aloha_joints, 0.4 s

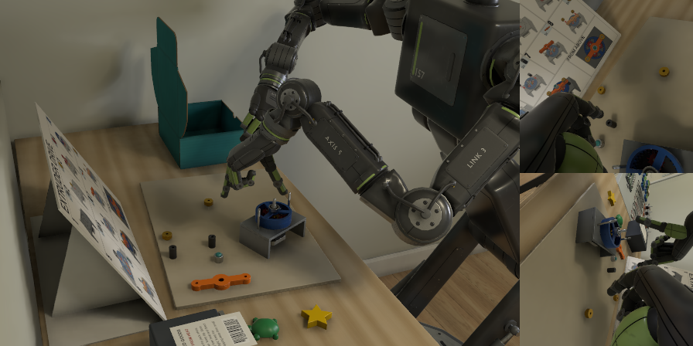R joints 62 72 -83 127 60 -33 -31, 426 -192 920, 54 -6 -84, 11 99 0, 57, tips 15 -2 124, 15 96 126, 6 43 74, -10 40 66, -21 39 59. L joints 46 13 -44 102 31 -97 29, 487 24 932, -14 5 -99, -91 39 14, 71, tips 16 12 123, 15 -104 124, 6 -44 74, -10 -40 66, -22 -39 60. Torso joints 444. Base. Camera 826 994 1529, -30 -83 -48, -95 32 5
[0.800, 0.232, -0.774, 1.784, 0.546, -1.701, 0.507, 0.74, 0.016, 0.012, 0.123, 0.015, -0.104, 0.124, 0.006, -0.044, 0.074, -0.010, -0.040, 0.066, -0.022, -0.039, 0.060, 1.089, 1.252, -1.445, 2.220, 1.045, -0.579, -0.549, 0.59, 0.015, -0.002, 0.124, 0.015, 0.096, 0.126, 0.006, 0.043, 0.074, -0.010, 0.040, 0.066, -0.021, 0.039, 0.059, 0.444, 0.000, 0.000, 0.000]

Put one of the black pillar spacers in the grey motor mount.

[0.874, 0.224, -0.800, 1.705, 0.575, -1.639, 0.358, 0.50, 0.015, -0.003, 0.124, 0.015, -0.087, 0.125, 0.006, -0.044, 0.074, -0.010, -0.040, 0.066, -0.021, -0.039, 0.059, 1.089, 1.252, -1.445, 2.220, 1.045, -0.578, -0.549, 0.59, 0.015, -0.002, 0.124, 0.015, 0.096, 0.126, 0.006, 0.043, 0.074, -0.010, 0.040, 0.066, -0.021, 0.040, 0.059, 0.444, 0.000, 0.000, 0.000]
